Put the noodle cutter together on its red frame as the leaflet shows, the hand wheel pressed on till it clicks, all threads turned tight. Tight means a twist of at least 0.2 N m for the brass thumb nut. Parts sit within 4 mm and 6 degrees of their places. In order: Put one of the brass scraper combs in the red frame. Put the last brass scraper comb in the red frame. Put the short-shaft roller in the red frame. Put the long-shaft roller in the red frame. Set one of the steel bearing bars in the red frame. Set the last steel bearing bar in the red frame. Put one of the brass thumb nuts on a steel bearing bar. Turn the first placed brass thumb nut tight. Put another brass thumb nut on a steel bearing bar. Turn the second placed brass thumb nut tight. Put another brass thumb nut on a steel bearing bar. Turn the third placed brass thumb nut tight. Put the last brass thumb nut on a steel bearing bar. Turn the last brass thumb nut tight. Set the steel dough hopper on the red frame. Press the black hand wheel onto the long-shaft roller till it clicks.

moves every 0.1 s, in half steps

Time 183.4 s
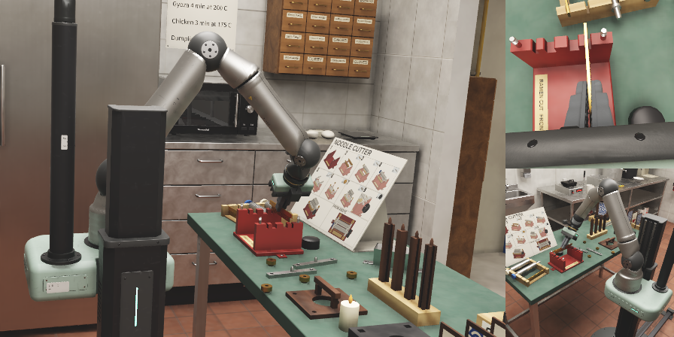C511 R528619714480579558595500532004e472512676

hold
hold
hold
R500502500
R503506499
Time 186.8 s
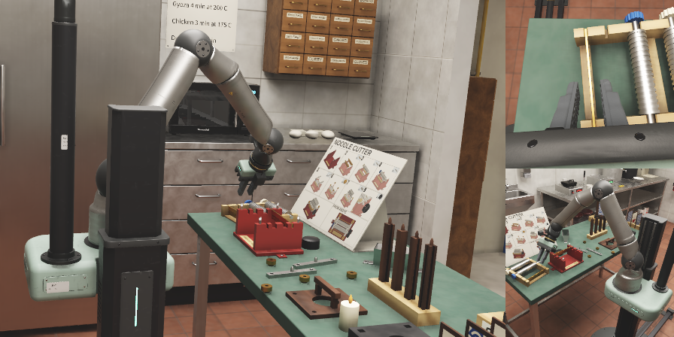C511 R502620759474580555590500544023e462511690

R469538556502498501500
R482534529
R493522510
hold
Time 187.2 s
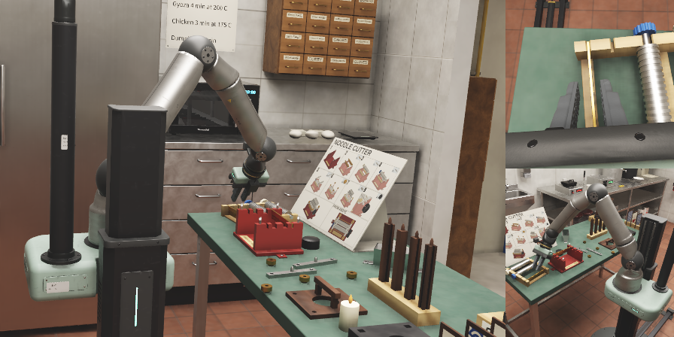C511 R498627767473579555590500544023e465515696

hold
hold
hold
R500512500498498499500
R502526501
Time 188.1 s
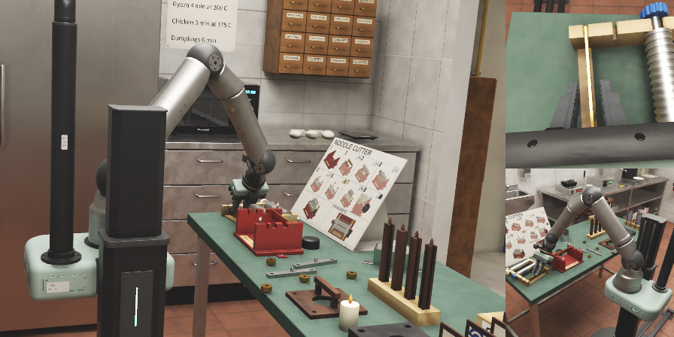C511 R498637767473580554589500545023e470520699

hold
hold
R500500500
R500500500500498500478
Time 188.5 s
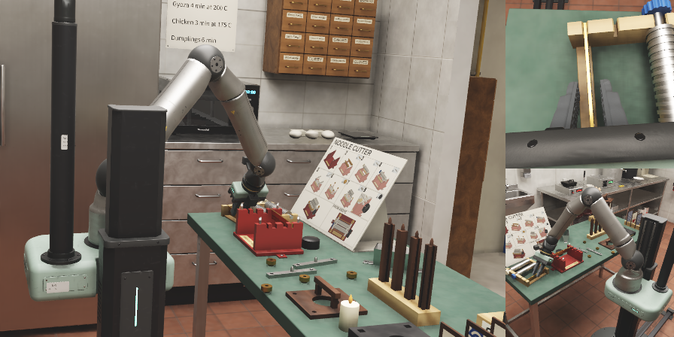C511 R498638767473580554589500545023e470520700

hold
hold
hold
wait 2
R500488500
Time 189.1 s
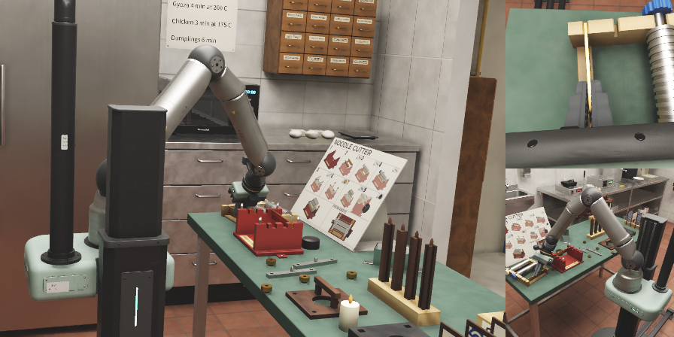C511 R498638767472580554589500546004e471520700

R501474498
R502450494500502500500
R502432487500504500500
R507424466500504500500
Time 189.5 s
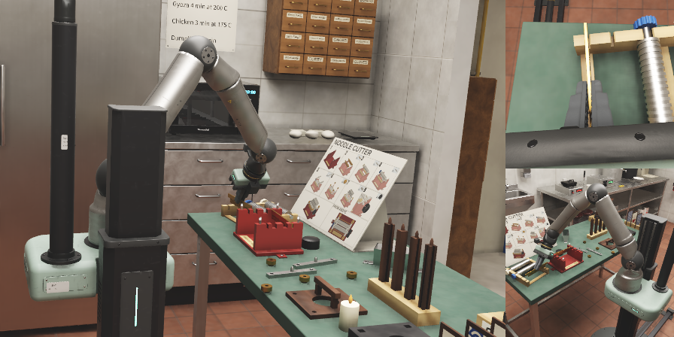C511 R498626765473580554590500544004e465515696

R514430444500504500500
R518448425500506500500
R519466413500506500500
R520478407499506502500
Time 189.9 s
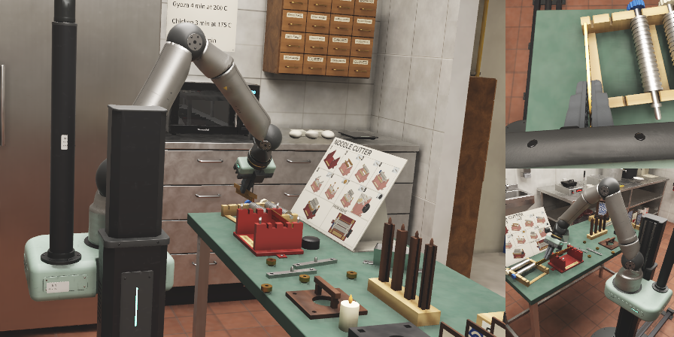C511 R503615747476580556592499540004e458507685

R520486404499506502500e493484454
R520488404500504500500
R522490405500504500500
R520494407499506502500
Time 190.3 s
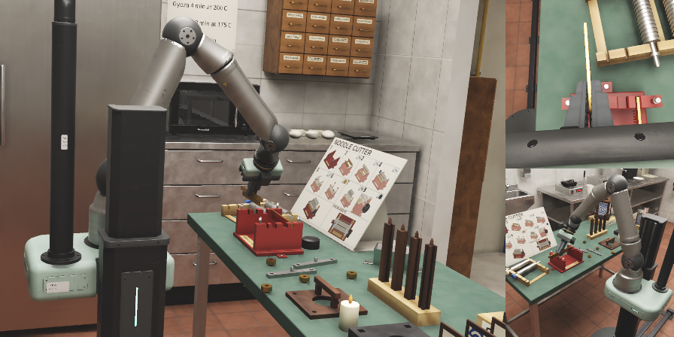C511 R507613726478580557593500536004e456504676

R520502407500506500500
R518516415500504500500
R515528433500504500500
R508532460
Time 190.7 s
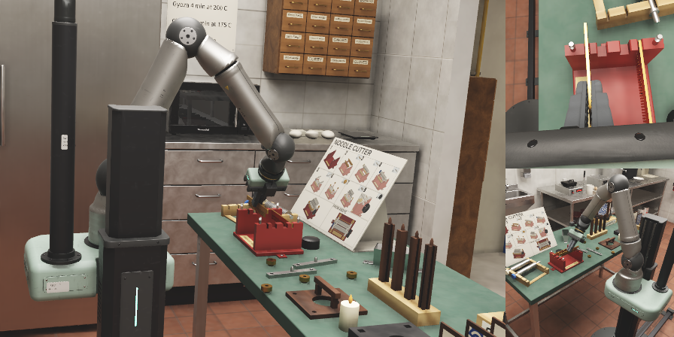C511 R511617709481579558595500532004e459505671

R504526483
R502516497
hold
hold
R500498500
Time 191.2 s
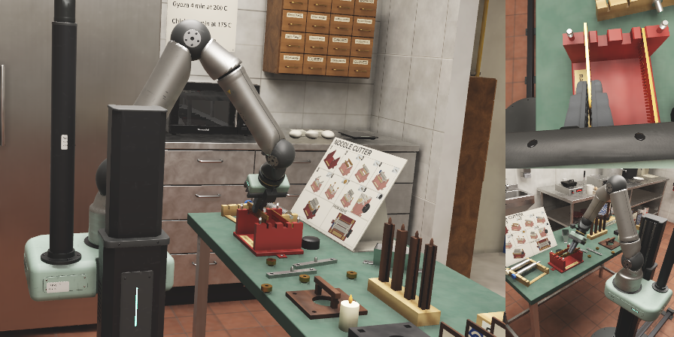C511 R511620708481579558595500533004e462506672

hold
R500504500
R499508502
R499510502499500502500
R500510500
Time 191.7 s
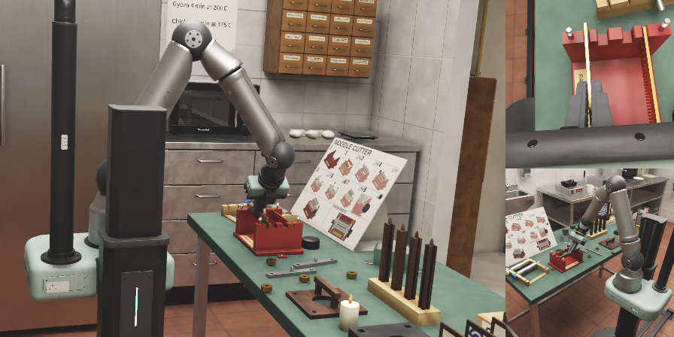C511 R511621708480580557595500532004e463506672

R500512500
R500512500
R500510500
R500510500
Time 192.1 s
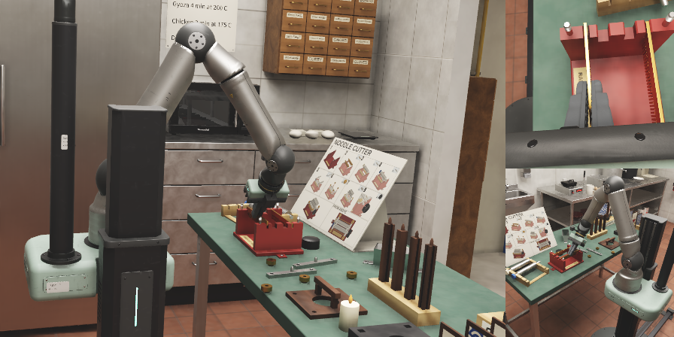C511 R511624708480580557595500533004e465507673

R500510500
R500506500
hold
hold
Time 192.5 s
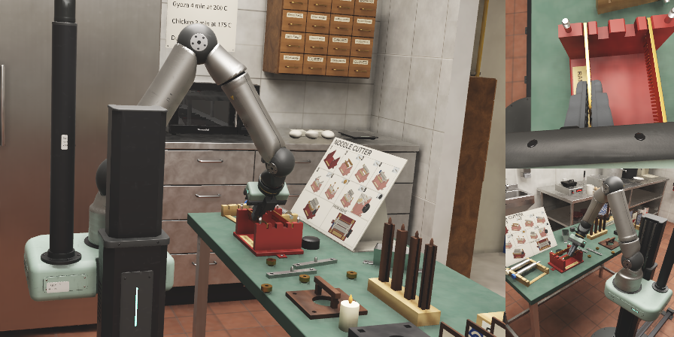C511 R511625708480580557595500532004e466508673

R500500500500500500519
hold
hold
hold
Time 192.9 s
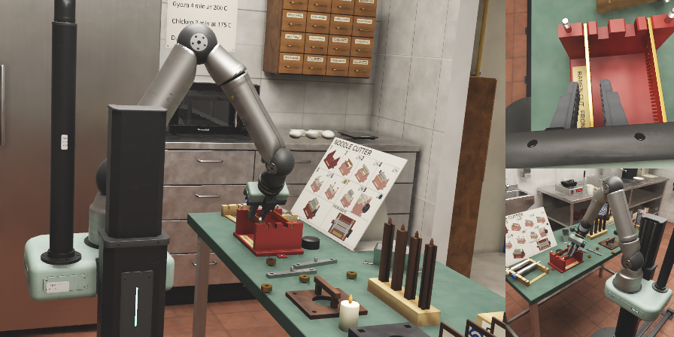C511 R511625708480580557595500532023e466508673

R500494500
R500480500
R502460508499500497500
R506440523500498493500
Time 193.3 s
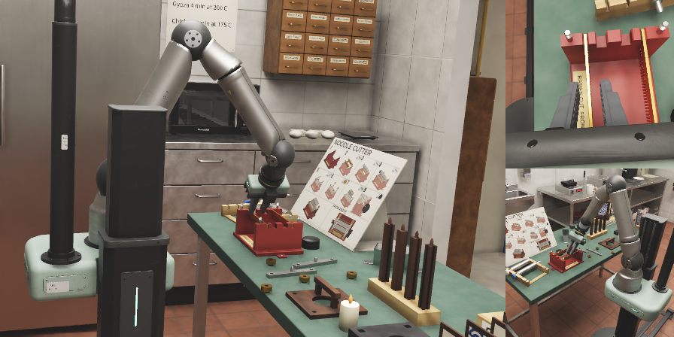C511 R511619710481580557595499533023e462506672

R510442548502496489520
R516462579502496487500
R518486600501496484500
R519504606501496484500
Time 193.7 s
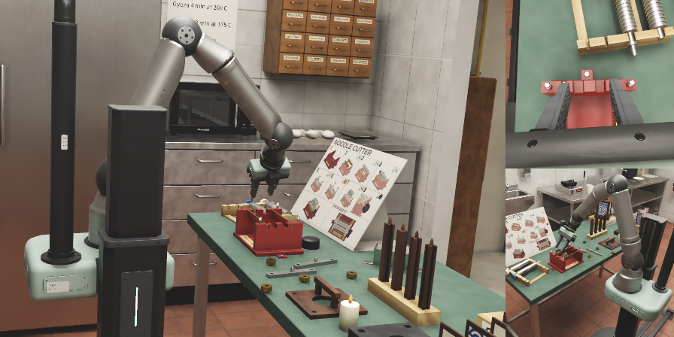C511 R515612728488581557593488536043e456504675

R522514605501496484500e518514534
R521518607501496484500e521518536
R519518606501496484500
R522518605501498484500
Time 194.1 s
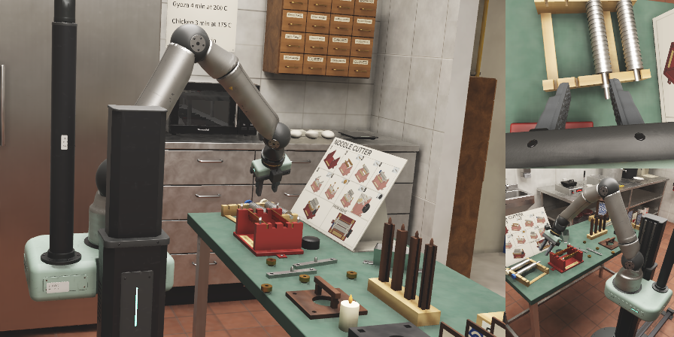C511 R519615748495582557590479539043e461508684

R522520605500498483500
R522522605500496483500
R521528600500496486500
R522536591502498487500
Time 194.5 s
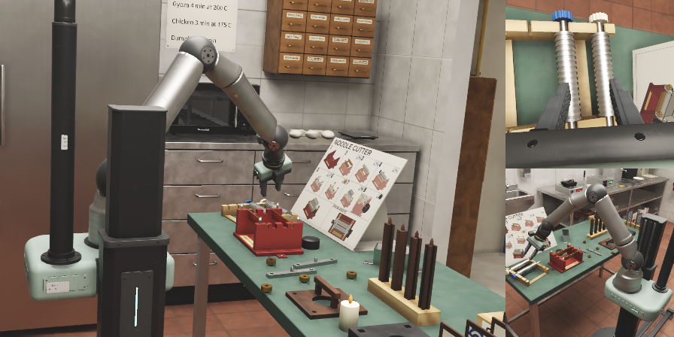C511 R523620771502582557586469541043e465515696

R518536569501498488500
R512534540
R509524516501500496500
hold
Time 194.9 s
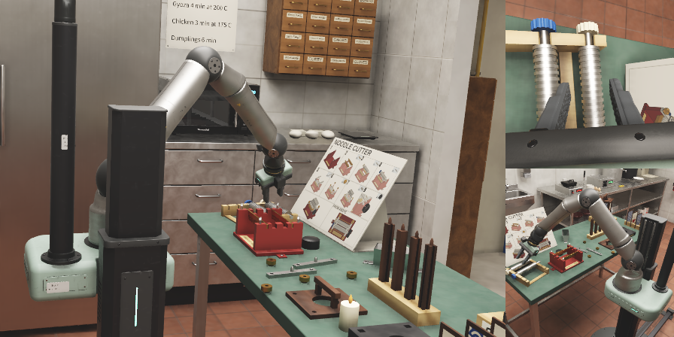C511 R526627782507582557583464542043e469521703

hold
hold
hold
R505512503
R509526504
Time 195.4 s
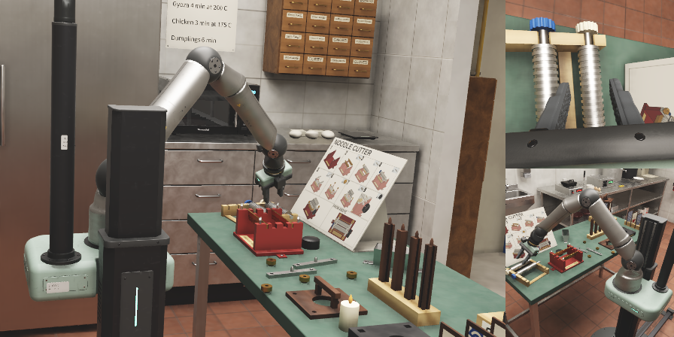C511 R527628782507582557583463542043e470522704

R514538507501500503500
R517542507
R513536506
R507520505
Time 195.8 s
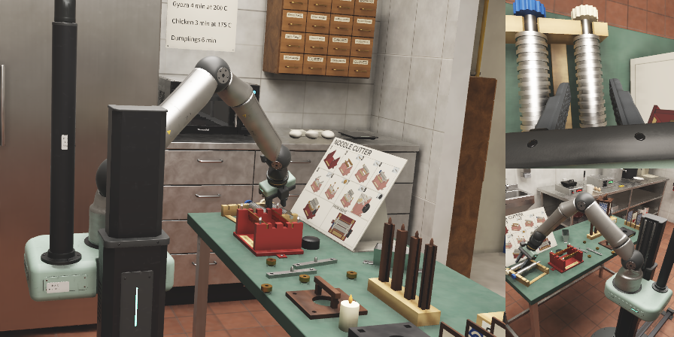C511 R530637784506582558584465542043e475528706

R503508502
hold
hold
R499500497500500500460
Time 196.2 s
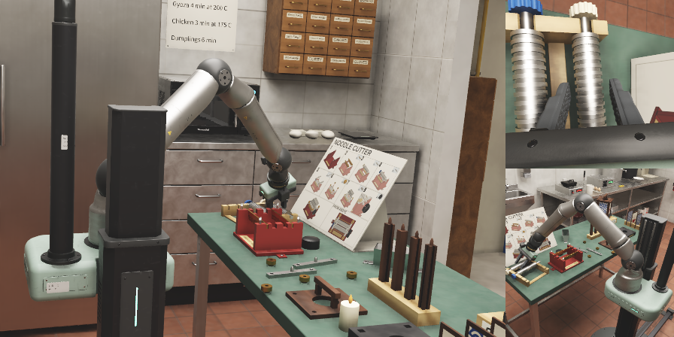C511 R530638784506581558584464542043e476529707

R500500500500500500460
R500500500500500500469
hold
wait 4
R500486500
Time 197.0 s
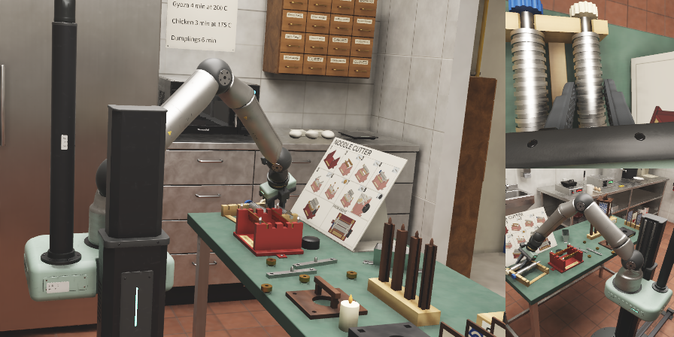C511 R530638784506582558584465542031e476529706

R500472500
R498446499501500498500
R498426492502502497500
R499416473502502494500
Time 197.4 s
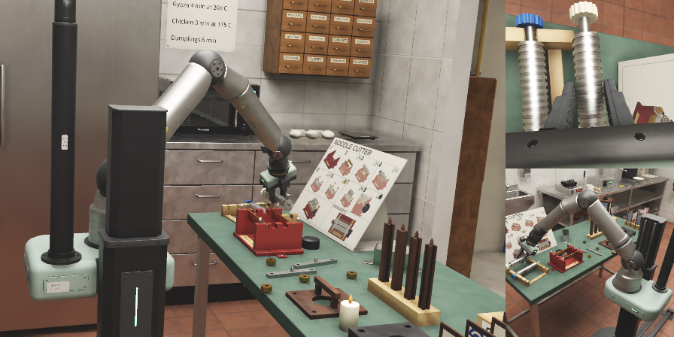C511 R530626782507581558583463541031e471524705

R497418452503504492500
R494434428504506491500
R493452412506506492500
R491470404504504491500
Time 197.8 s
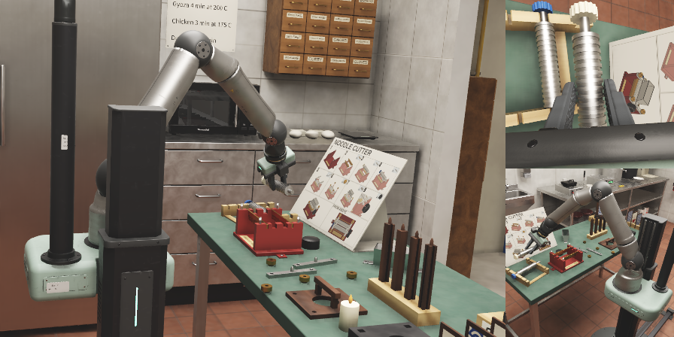C511 R529614768514579559582457537031e462512692

R491482401504504491500
R489486400504504491500
R490488398504506491500
R490488398505506489500
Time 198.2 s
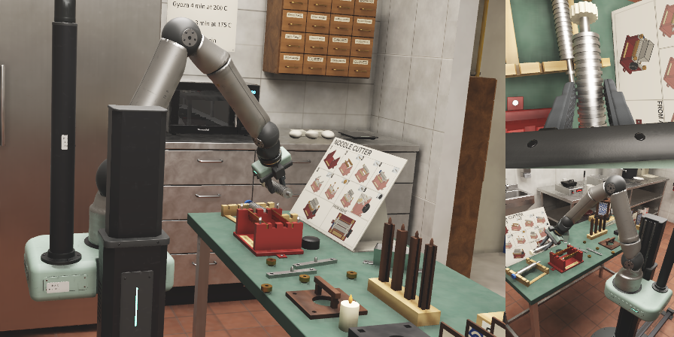C511 R526611743524576561580449532031e456505678

R489490400505504489500
R489494400504504491500
R491502401504506491500
R492516409506504492500
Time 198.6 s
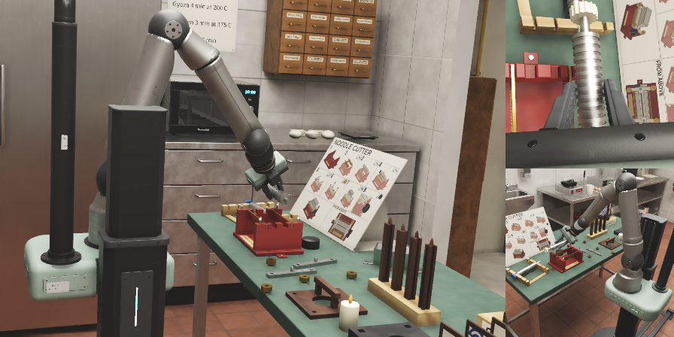C511 R524611721532572562577442527031e449501668

R492528424505504493500
R496530453
R498524479
R501514496e517504497
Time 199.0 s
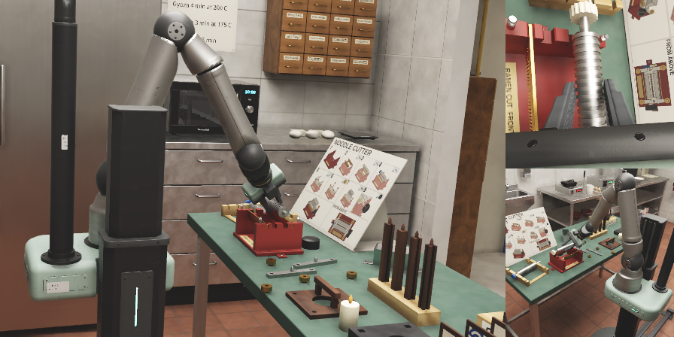C511 R523617713534570563576441526031e452502667

hold
R498496499501500498500
hold
hold
hold
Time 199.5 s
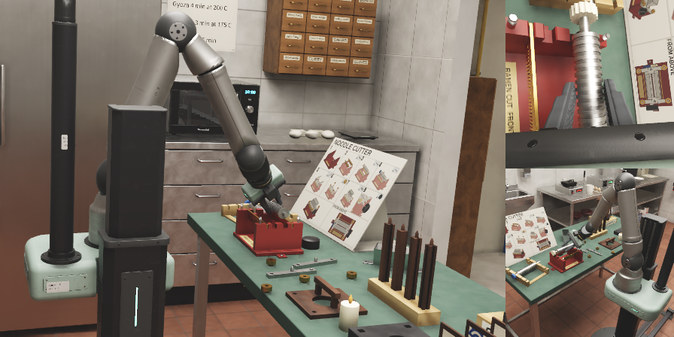C511 R523618713534570563576440526031e453502667

R500500500
R500506500
R499508497
R499508497
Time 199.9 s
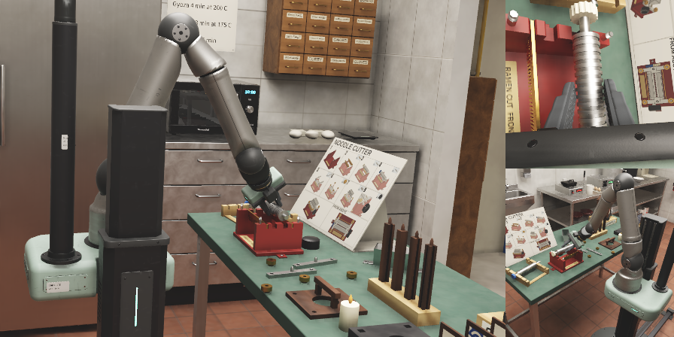C511 R523620713534570563576440526031e455502667

R498508499
R498508499
R498508499
R500508500
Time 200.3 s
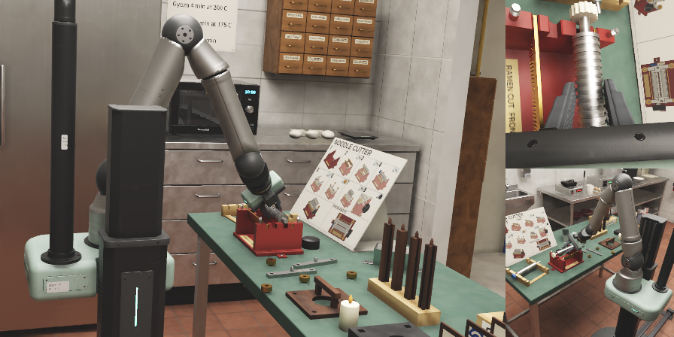C511 R523622713534570563576440526031e457503668

R500506500
R498506499501500498500
R498508499
R500508500
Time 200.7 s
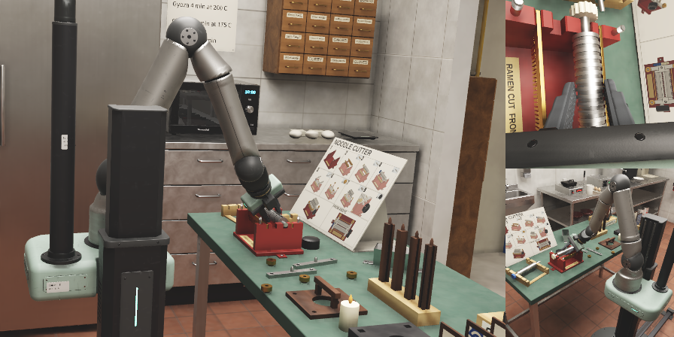C511 R523625713534570563576440526031e459504669

hold
R498498499
hold
hold
R500500500500500500510
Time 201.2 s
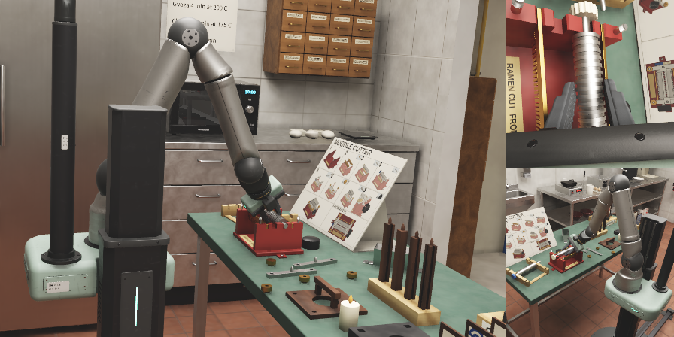C511 R523625713534570563576440526031e460505669

R500498500500500500505
hold
hold
hold
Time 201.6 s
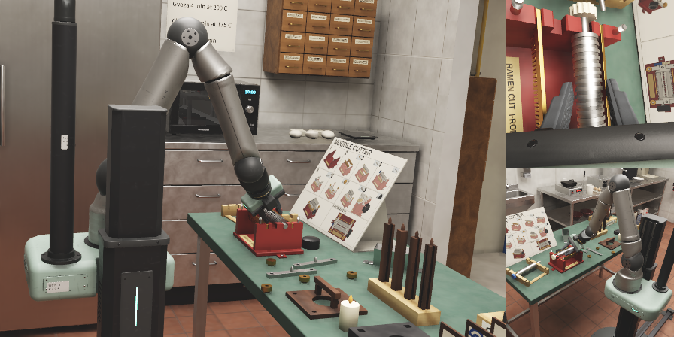C511 R523625713534570563576440526036e460505669

R494494498
R488484496
R480466501501500503500
R473452511500498507500
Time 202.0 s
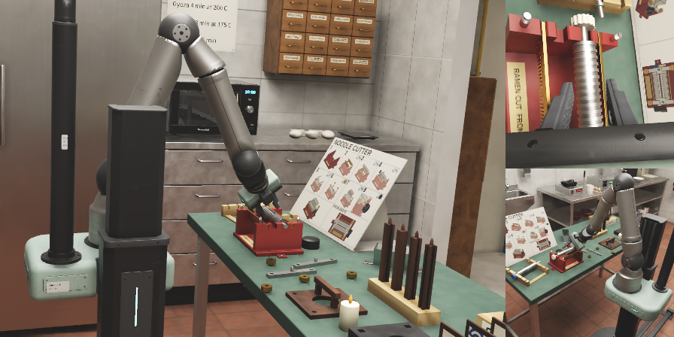C511 R520619713533570563577441526036e455502667

R473456539496494512500
R478468570496492517506
R487486589496492519500
R491500594495494521500
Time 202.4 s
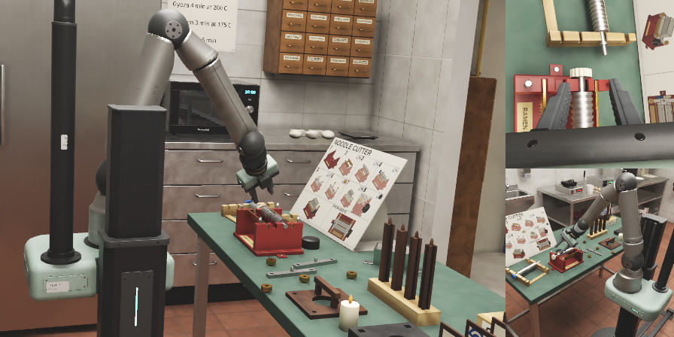C511 R516614729520576562582452532042e449501669

R497508595495494521500
R498510598498492520500
R498510598498492520500
R496510597498494520500
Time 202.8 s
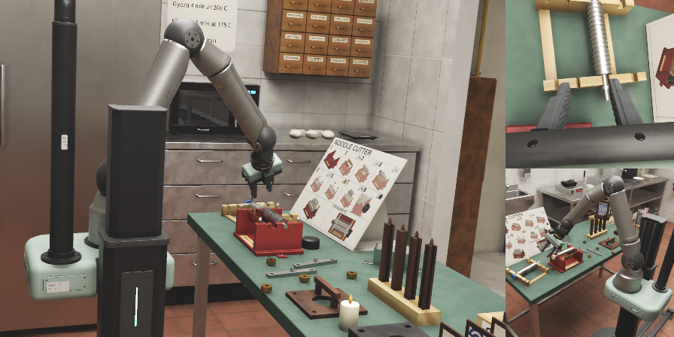C511 R515616748506579561586465537042e457505679

R497512595499494519500e541534550
R498516594499492519500e544538552
R500524588497494518500e542542556
R500530578498494513500
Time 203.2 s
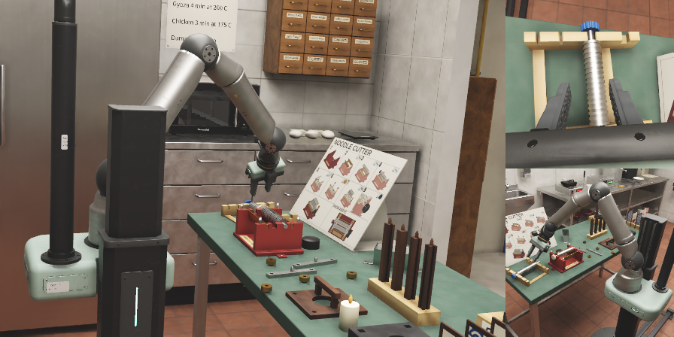C511 R515621771490580559588480543042e466514692

R500530549500496510500
R501526523
R503514507
hold
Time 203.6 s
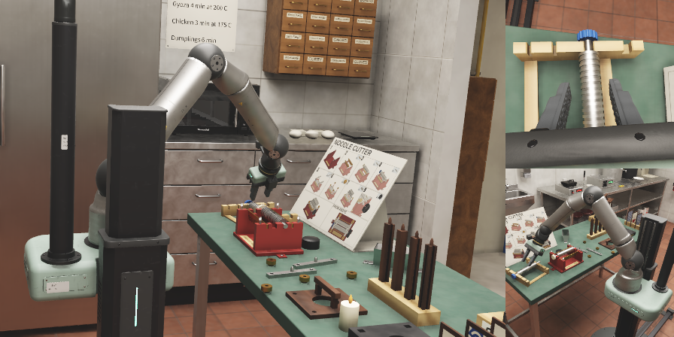C511 R515625776486580559588483544042e471519697

R500500500
hold
hold
R502508501
R503522502
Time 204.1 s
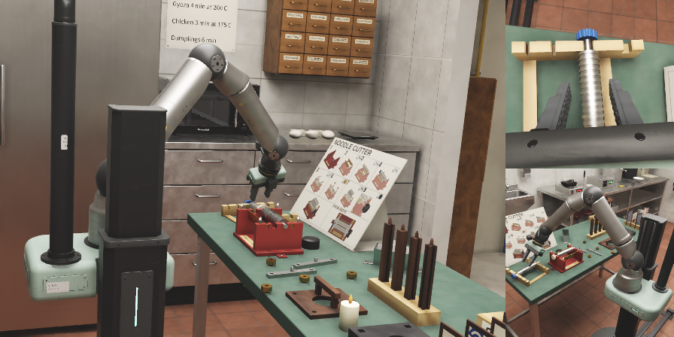C511 R515627776486580559588482544042e471520698

R506538502
R508546503500498500500
R507538505
R505526503
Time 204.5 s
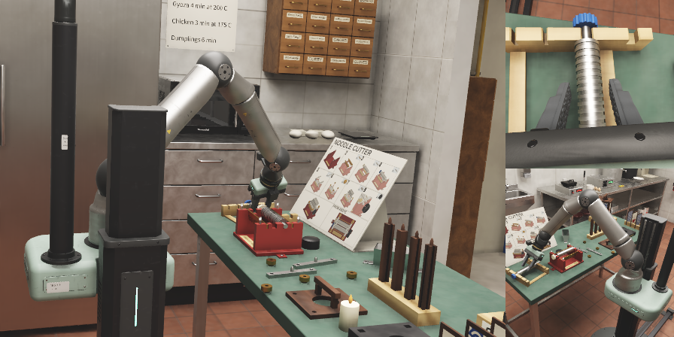C511 R516635777486580559588483545042e476524700

R502512501
R500504500
hold
R501500498500500500460
